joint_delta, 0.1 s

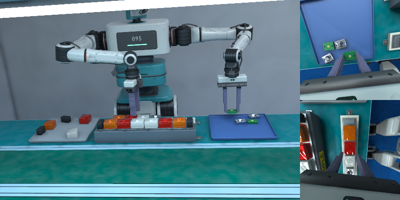R joints 91 17 -99 112 -93 81 17, 347 -14 69, 0 0 -100, -98 21 0, 53. L joints 91 90 -102 115 85 -80 23, 347 444 55, 1 1 -100, -5 -100 -1, 45. Torso joints 295. Base. Camera 1877 176 659, -94 -7 -33, -5 100 -7

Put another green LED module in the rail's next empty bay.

R505594497553498503565503 L494456516552499486593490 B500500500
